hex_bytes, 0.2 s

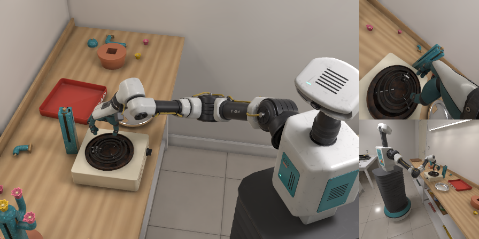R -234 1133 1101, 0 100 0, -99 0 16, 54, tips 15 13 124, 23 81 125, 6 82 125, -10 40 66, -21 39 60. Base. Camera 1282, 2 70 72, 100 -3 0

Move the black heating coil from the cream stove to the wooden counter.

8047FD7FD8008008007048008008008008008008008008008008008008008008008197F7851
